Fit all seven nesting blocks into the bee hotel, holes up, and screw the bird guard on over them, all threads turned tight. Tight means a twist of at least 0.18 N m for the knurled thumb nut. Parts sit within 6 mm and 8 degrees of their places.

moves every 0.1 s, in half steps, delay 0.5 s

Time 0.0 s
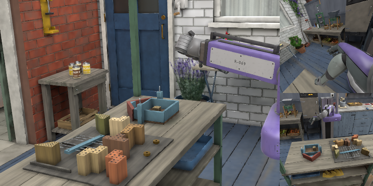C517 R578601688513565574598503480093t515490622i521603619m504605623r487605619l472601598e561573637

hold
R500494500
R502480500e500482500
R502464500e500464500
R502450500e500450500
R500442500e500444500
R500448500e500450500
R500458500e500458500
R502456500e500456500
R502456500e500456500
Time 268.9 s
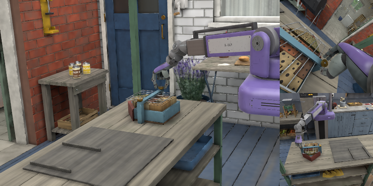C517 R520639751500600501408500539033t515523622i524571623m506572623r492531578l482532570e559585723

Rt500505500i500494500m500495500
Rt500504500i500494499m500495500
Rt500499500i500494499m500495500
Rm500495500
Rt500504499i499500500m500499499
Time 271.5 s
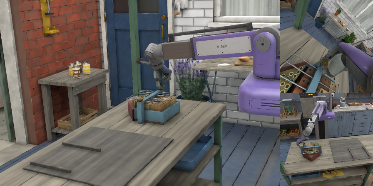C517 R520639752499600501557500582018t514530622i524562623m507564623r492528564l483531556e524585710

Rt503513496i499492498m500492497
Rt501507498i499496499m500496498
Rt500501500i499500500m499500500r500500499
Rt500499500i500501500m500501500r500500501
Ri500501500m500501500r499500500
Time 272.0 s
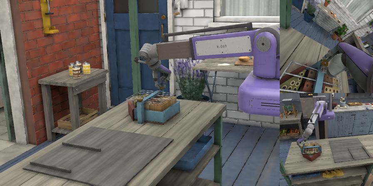C517 R520639752500600500565500576018t514530622i524562623m506564623r492528564l483531556e522585711

Rt500499500i500501500m500501500r500500499
Rt500499500m500501500r500500499
Rt500496500i500504500m500504500
Rt501495500i500507500m500506500r500501506l500499505
Rl500499507
Rt501499500l500500506
Rr499502505l500500505
Rr499502505l500502507
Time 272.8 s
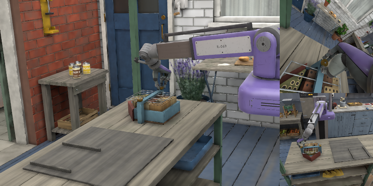C517 R520639752500600500565500576023t514528622i524565623m506566623r492528565l483531557e522585711

Rr500501503
Rr500501503
Rr500500502l500501502
R502500498l500501502
R502502498
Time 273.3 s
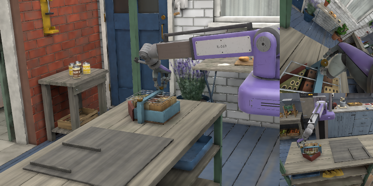C517 R520639752500600500565500576033t515524622i524572623m506572623r491530573l482530565e522585711

hold
hold
Rt500501500i500498500m500497500
Rt500505500i500494500m500494500
Rm500494500
Rt500505500i500494500m500494500
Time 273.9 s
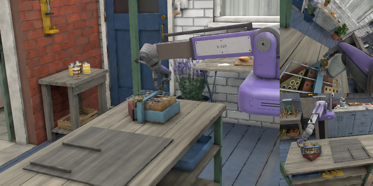C517 R520640751500600500565500576033t515524622i524572623m506572623r491531578l482533570e522586710

Rt500504500i500494500m500494500
Rt500504500i500494499m500494499
Rt500504499i499497500m500496499
Rt501516494i498492498m500491496r500499497l501499498
Rt503528488i497486496m500485493r500499496l501499496
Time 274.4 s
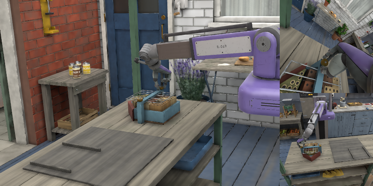C517 R520640751500600500565500576023t515528622i524566623m506566623r491531578l482533570e522586710

Rt504531485i497483495m499483491r500499496l502499496
Ri497483495r500499496l502500496
Rr500499496l501500496
Rr500499496l501499496
R502498500500508500500r500499496l501499496
R502498500500520500500r500499496l501500496
R500498500500526500500r500499496l500500497
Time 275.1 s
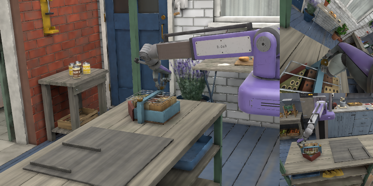C517 R520640751500600500565500576016t515531621i524563623m506562623r491530575l483531566e522586710

R500498500500526500500r500499496l500500498
R502498500500526500500t504529486r500500496
R502498500500526500500
R502498500500526500500
R502498500500526500500r500500497
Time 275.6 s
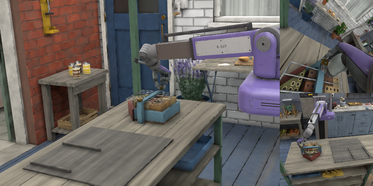C517 R520640751500600500571500571016t515531621i524563623m505562623r492529569l484531559e520586712

R502498498500526500500
R500498498500526500500
R500498500500526500500
R500498500498526500500
R502498500498518500500
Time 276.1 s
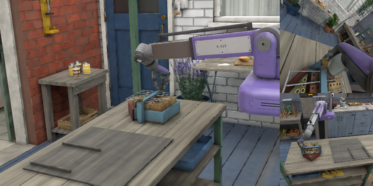C517 R520640752500600500585499553016t513531621i524562623m505563623r492528566l483531557e516586717

Rt508529486m500482492r500501498
R502498498
hold
hold
R502498500500510502500
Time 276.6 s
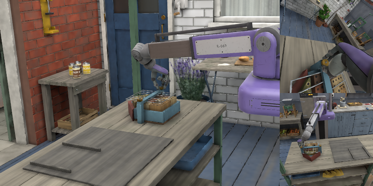C517 R520640752501600500594499534016t512532621i524562623m505564623r492528565l483531557e512586722

R502498500500520502500
R500498500500526500500
R500498500500524500500
R500498500500516500500t509529486i497483495
hold
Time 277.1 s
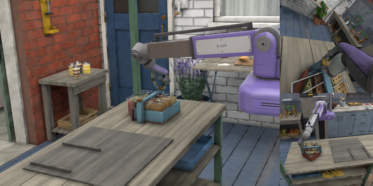C517 R520640751501600500595499532016t512532621i524562623m504563623r492529565l483531557e512586722

hold
hold
R502498498500512500500
R502498498500520500500
R502498500500526500500t510530486
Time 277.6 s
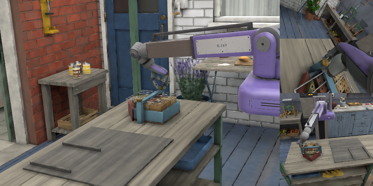C517 R520640752500600500599500516016t512532621i523562623m504563623r492529565l483531557e510586726

R500498500500524500500
R500498500500518500500
hold
hold
R502498498500510502500
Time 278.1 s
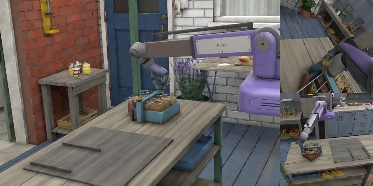C517 R520640751501600500600499505016t512531621i523561623m504563623r492529565l483531557e510586728

R502498498500520502500t511530485
R502498500500526500500
R500498500500526500500
hold
R502498500500508500500
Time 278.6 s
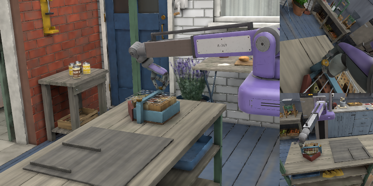C517 R520640751500600500600499496016t512531621i523561623m504563623r492529565l483531557e509586731

R502498500t513530485
hold
hold
R502498500500494502500t507516495i498491498m501491497r500500499
R502498500500488500500t499500500i499500500m500501500r500499500l500500499
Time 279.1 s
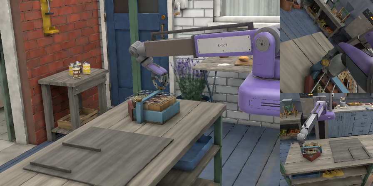C517 R520640751500600500598500481016t511531621i524561623m504563623r492529565l483531557e509586735

R500498500500484500500t500499500i500501500r499500500l499500500
R500498498500486500500r500501500l500500501
R502498498500490500500t501500499i500501500m500500499r500501500l501500501
Rt501499499m500501499l501500500
Rt501496500i500505500m500505500l500500501
Rt503493500i500512500m501508500r500500505l500500502
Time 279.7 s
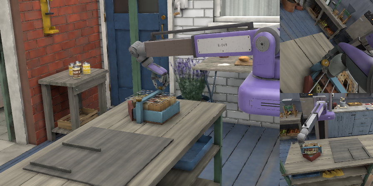C517 R520640752501600500599499488019t510529622i524563623m503564623r492528565l483531556e509586733

Rt503495501i500508500m502506501r500499506l500500508
Rt502498501i500503500m502502500r499501509l500500506
Rt501500501r499501504l500501507
R500488500t501497500i500502500m501503500r499502505l499502507
R500468500t501494500i500506500m501507500r500501503l500501503
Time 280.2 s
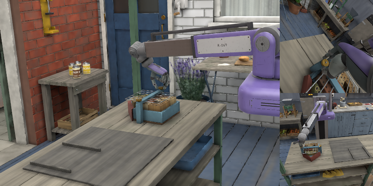C517 R520640751501600500600499492029t512525621i524569623m504569623r492529566l483531557e509586732

R502446504502494502500t501493500i500507500m501508500r500501503l500501502
R504428510504486506500l500501502
R504428518508476508500l500501503
R502440524512468508500
R500456528514462508500
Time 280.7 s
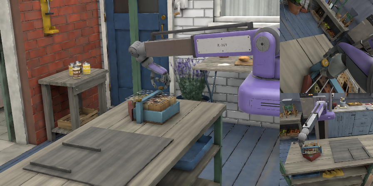C517 R520637752501600500600499492040t515520622i524575623m506575623r491531577l482532568e509584732

R498466528514462508500l500500501
R496470528516462508500
R494474526516462506500
R492476526518462506500
R488478524518462506500
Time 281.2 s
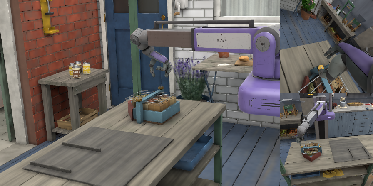C517 R519623757494600506599505514050t515515622i524580623m507580623r491531579l482532570e513570728

R488478522518464504500
R486478520518464504500
R484478518520466504500
R484480514520466504500
R486482510518470502500
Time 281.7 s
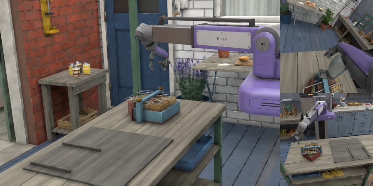C517 R517616764485598515589507546050t515515622i524580623m507580623r491531579l482532570e519566722

R490486508514476502500
R492490506512482502500
R494492502508488500500
R498494500504494500500
R500496500502498500500
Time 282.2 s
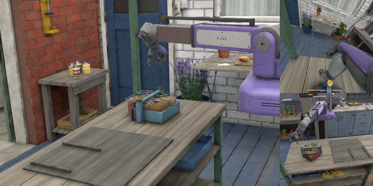C517 R512611768477594524571500570050t515515622i524580623m507580623r491531579l482532570e524565716

hold
hold
hold
hold
hold
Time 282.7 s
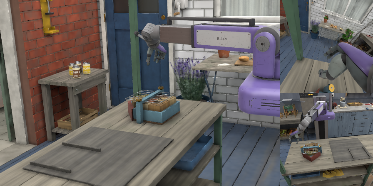C517 R511610769474593527564495577050t515515622i524580623m507580623r491531579l482532570e526565714

hold
hold
hold
hold
hold
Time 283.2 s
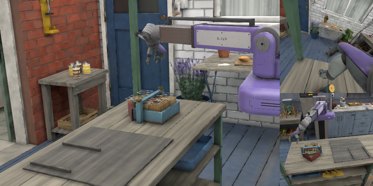C517 R511610769474592528564495577050t515515622i524580623m507580623r491531579l482532570e526566714

hold
hold
hold
hold
hold
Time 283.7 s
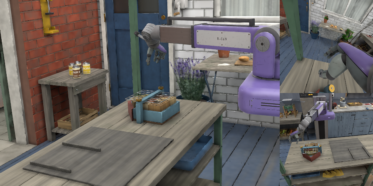C517 R511610769474592528564495577050t515515622i524580623m507580623r491531579l482532570e526566714

done
